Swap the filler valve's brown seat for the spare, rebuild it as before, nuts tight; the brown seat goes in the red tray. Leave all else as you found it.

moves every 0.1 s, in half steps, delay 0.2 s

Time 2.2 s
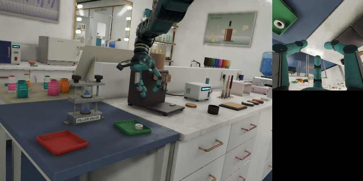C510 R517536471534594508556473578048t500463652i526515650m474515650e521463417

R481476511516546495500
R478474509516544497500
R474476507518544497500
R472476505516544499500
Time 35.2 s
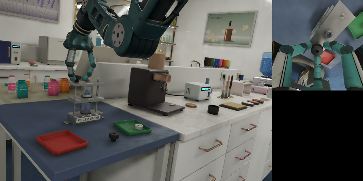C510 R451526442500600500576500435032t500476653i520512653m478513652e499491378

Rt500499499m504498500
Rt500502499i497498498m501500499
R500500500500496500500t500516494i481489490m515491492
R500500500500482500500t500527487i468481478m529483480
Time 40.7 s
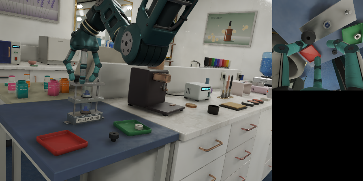C510 R459526434500600500596500471052t500464653i529517652m471517653e505495376

R515502523500504500500
R509502524500504498500t500497501
R503502524500504498500t500495502
R497500524t500493502
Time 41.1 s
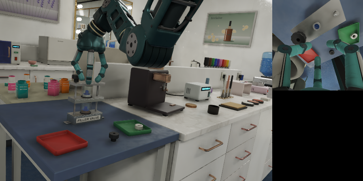C510 R464526437499600500595501468045t500475650i529517652m471517653e507495378

R491500522500502500500t500491502
R483500517500502500500t500490502
R475500513500502500500t500489503
R470500503500502500500t500489503
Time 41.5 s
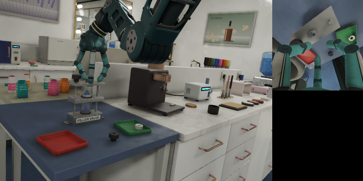C510 R464526441500600500594500465046t500473651i529517652m471517653e506493380

R468500492500502500500t500489503
R471500485500502500500t500491502
R475500477500502500500t500494501
R481500471498502500500t500498500
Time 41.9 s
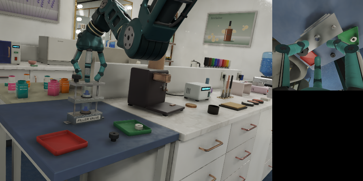C510 R460525443500600501593500462053t500463653i529517652m471517653e504492381

R489500469498502498500t500502499
R497502472500502498500t500505499
R503502472500504500500t500508499
R509502474t500510498
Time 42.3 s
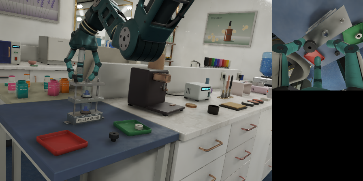C510 R456525438500600500591500460057t500457654i529517652m471517653e503494377

R515502479498502498500t500511498
R523502487498502498500t500513498
R526502495500504498500t500512498
R528502505500504500500t500510498
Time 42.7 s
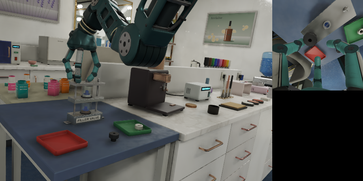C510 R457525433500600500591500458055t500461653i529517652m471517653e504496374

R525502515500504500500t500507498
R521502519500504500500
R515502523500504498500t500499500
R509502524500504498500t500496501
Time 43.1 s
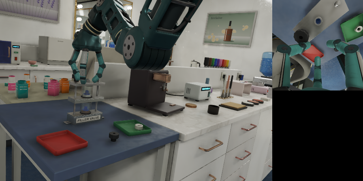C510 R461526433499600500590501456047t500473651i529517652m471517653e506497374

R501500524t500494502
R493500524500504500500t500492503
R487500521t500490503
R481500515500502500500t500489503
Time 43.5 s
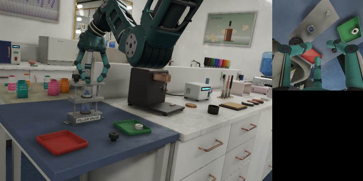C510 R464525438500600500588500453046t500474650i529517652m471517653e506495377

R474500509500502500500t500488503
R468500498500502500500t500489502
R468500490500502500500t500490502
R471500481500502500500t500493501
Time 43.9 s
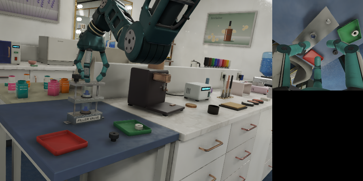C510 R461525442500600500587500450050t500468652i529517652m471517653e504493379

R475500475500502500500t500498500
R485500479t500502499
R497502488t500505499
Rt500507499
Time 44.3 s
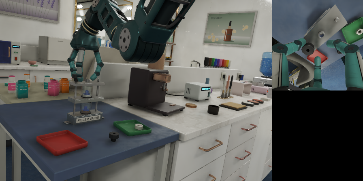C510 R456525440500600501585501448057t500457654i529517652m471517653e502494377

Rt500509499
R498500492t500510498
R485500471t500511498
R478502451t500512498
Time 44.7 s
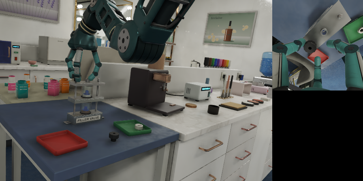C510 R456525439499600501585501448056t500459654i529517652m471517653e502494377

R504502448t500512498
R538500464t500505499
R540502492t500498500
R525502517498500500500t500495501
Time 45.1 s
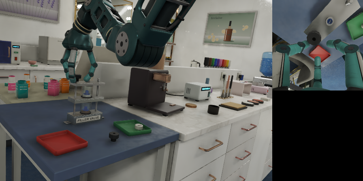C510 R455525431500600501586501448048t500471652i529517652m471517653e504498371

R517500525498502498500
R515500521500504498500
R515500525t500494501
R513502529500506500500t500493502
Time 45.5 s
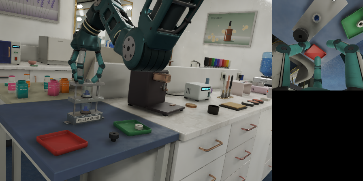C510 R460525432500600500586500448048t500471651i529517652m471517653e505498372

R506502532t500491502
R498502534500506500500t500489503
R487502527500506500500t500488503
R479500519t500489503
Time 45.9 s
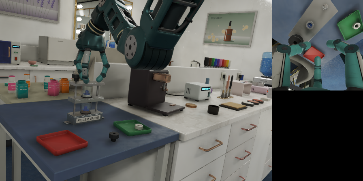C510 R464525437500600500584500446047t500472651i529517652m471517653e506496375

R472500507500504500500t500490502
R468500500
R468500490500504500500
R469500480t500498500
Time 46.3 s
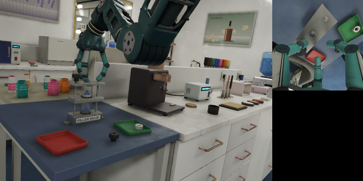C510 R461525441500600501581500442053t500463653i529517652m471517653e504494377

R475500475500502500500t500502499
R481500471498504500500t500505499
R489502469498506500500t500508499
R493502470t500510498
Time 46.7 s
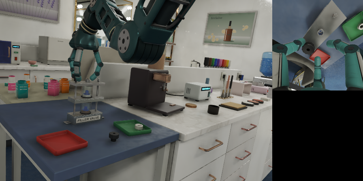C510 R456525439500600501580501440057t500457654i529517652m471517653e502494376

R483500475t500511498
R473500487t500512498
R481500525
R495500558t500501500
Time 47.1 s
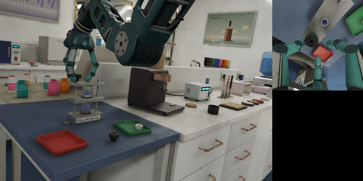C510 R452525433500600500578500438052t500465652i529517652m471517653e500495373

R506500550500502500500t500498501
R505500522
Rt500498500
hold
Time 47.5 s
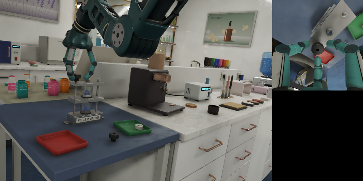C510 R451525441500600500578500438050t500468652i529517652m471517653e499491379

hold
hold
R498502502
hold
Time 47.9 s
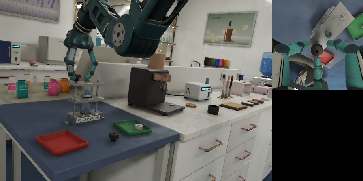C510 R452525441500600500578500437051t500466652i529517652m471517653e499491379

hold
hold
R500498498t500502500i498499500m503498500
R500496498t500508500i493496500m508496500
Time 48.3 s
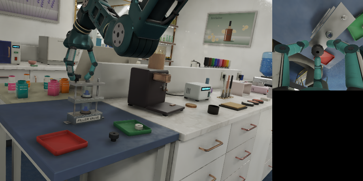C510 R451525442500600500578500437051t500466652i529517652m471517653e499491379

Rt500511500i490494500m511494500
R500500500500496500500t500511500i490494500m511494500
R500500500500478500500t500512500i489494500m511494500
R500498500500456500500t500507500i494496500m505497499
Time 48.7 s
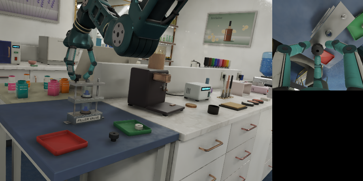C510 R451524441500600500578500437038t500473652i524514653m477513653e499491379

R500496500500444500500t500504498i493496497m508496496
R500498500500444500500t500514492i481489488m520488487
R500494500500456500500t500524486i470483478m530483478
R500492500500470500500t500526485i468482476m532482476
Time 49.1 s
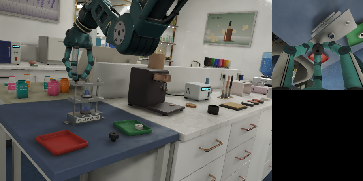C510 R451524441500600500594500465027t500478653i519511654m482510653e499489382

R500494500500484500500i469482478
Rm531482477
hold
hold
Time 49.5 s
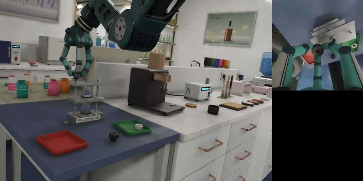C510 R451523441500600501599500483024t500479652i518510652m483510652e499487384

hold
hold
R502498500
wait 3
R500494500
R500486500
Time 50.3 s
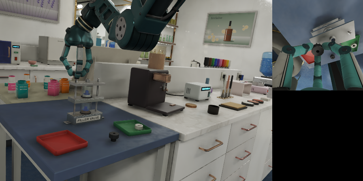C510 R452523442500600500599500483024t500479652i518510652m483510652e499487384

R500474500
R500468498
R504476498
R508490496
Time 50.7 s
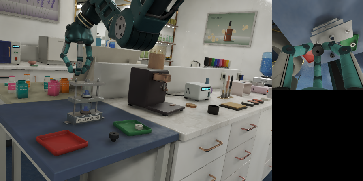C510 R452519442500600500599500483024t500479652i518510652m483510652e499486385

R510500494498502500500
R514504491498504500500
R531510483500506500500
R551520472500508500500
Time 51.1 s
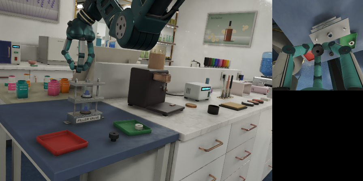C510 R454517440500600500598500482024t500479652i518510652m483510652e500487384

R574534461500512500500
R588550452500514500500
R592562452500514500500
R588570452500514500500
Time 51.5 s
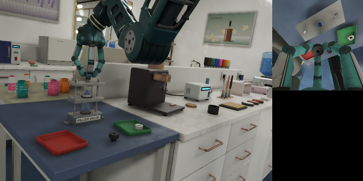C510 R465523434500600500597500475024t500479652i518510652m483510652e506494379

R584576454500512498500
R582582456498512498500
R580582458500510500500
R578582460500510500500
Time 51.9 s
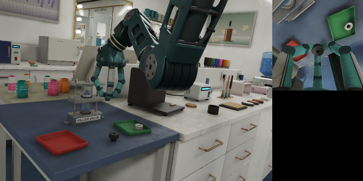C510 R486540423500600500594500465024t500479652i518510652m483510652e521507359

R572576461500510498500
R562564467500508498500
R541544478
R525526487500502500500
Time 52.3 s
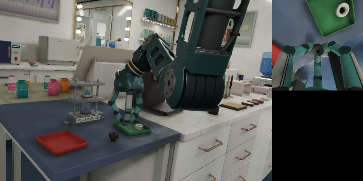C510 R501556415500600500591500459024t500479652i518510652m483510652e527511344

R512518495500502500500
R508520496
R506522498
R502522500
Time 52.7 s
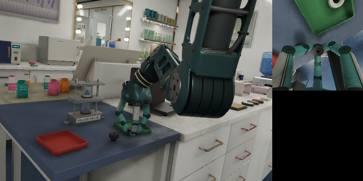C510 R505561414500600500591500458024t500479652i518510652m483510652e528512341

R500514498
hold
hold
hold
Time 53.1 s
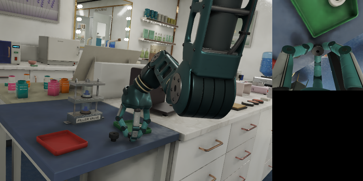C510 R505564413500600500591500458024t500479652i518510652m483510652e528512340

R500502500t500513494i483490491m517490491
R500504500t500499500i499500500m501500500
Ri501500500m499500500
Rt500499500i501501500m499501500
Rt500499500i501501500m499501500
Rt500498500i502501500m498501500
Rt500493500i505503500m493504500
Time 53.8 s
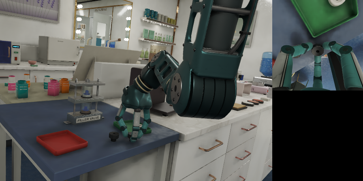C510 R505564413500600500591500458028t500477652i520512653m481511653e528512340

R500498500
R500480500t500496500m496503500
R498464502
R494462506500502500500
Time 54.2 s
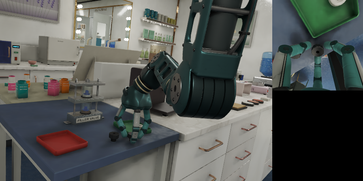C510 R505564413500600500591500458041t500471652i524514653m475514653e528512340

R488468509500504500500
R477462517500506500500
R465450526500508500500
R450432538500510500500
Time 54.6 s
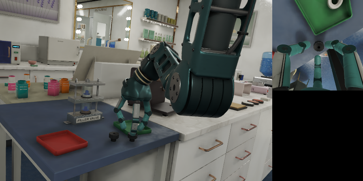C510 R504557414500600500590500457042t500470652i525515653m475515653e528512342

R438418547500512500500
R429414553500514500500
R427418555498514500500
R425424559498514500500
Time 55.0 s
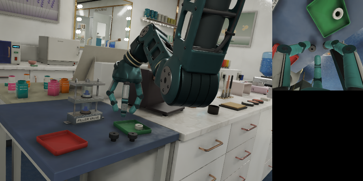C510 R492541423500600501586500449042t500470652i525515653m475515653e522508357

R423428562500514500500
R419438568502514500500
R419448570502512500500
R427460563500510500500
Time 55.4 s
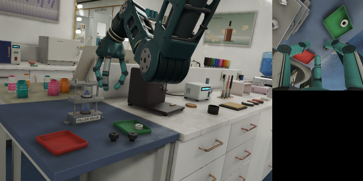C510 R476526436500600500580499440042t500470652i525515653m475515653e511499374

R442472549500508502500
R460486534502506502500
R477496521
R490500508502502500500
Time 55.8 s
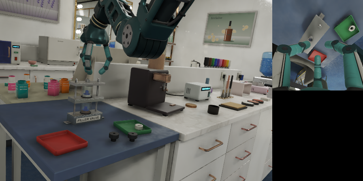C510 R462518448500600499576499435042t500470652i525515653m475515653e502488384

hold
hold
hold
R502512502t500504500i495497500m505497500
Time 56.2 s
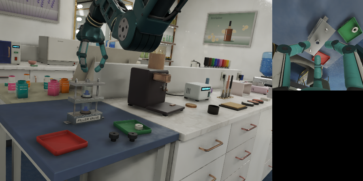C510 R460518450500600500575500434042t500470652i525515653m475515653e501487385

R502524502
R500530500t500504500m505497500
R500530500t500504500i497498500
R500528500t500503499i495497498m505497498
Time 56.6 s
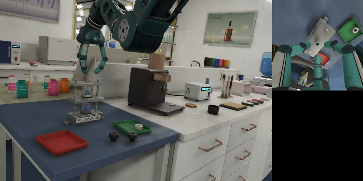C510 R460521450500600500575500434034t500474652i522512653m479512653e502488384

R500526498t500509497i487493494m513493494
R500520500t500501500i499499499m502499499
R500516500t500505499i494497498m506497498
Rt500497502i507504503m493504503
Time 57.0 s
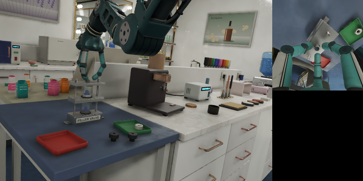C510 R460527450500600500575500434017t500480651i514508650m487508650e502490382

Ri505503503
Rt500496502m493504503
hold
Rt500501501i499500501m500500501
